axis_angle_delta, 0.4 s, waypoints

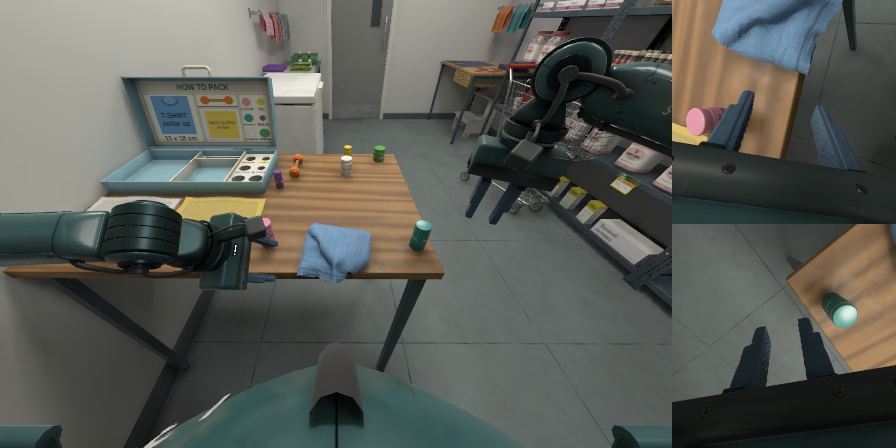R 421 -259 159, -2 5 -100, 41 91 4, 28. L 385 129 71, 47 -38 -79, -86 0 -51, 56. Base. Head 0 42. Camera 113 0 409, 74 0 -67, 0 -100 0

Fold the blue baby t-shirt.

right position: 0.0 0.0 0.0
left position: 1.1 -1.9 -5.8; rotation: 0.21 -0.97 0.13 11.6
base: 0.0 0.0 0.0
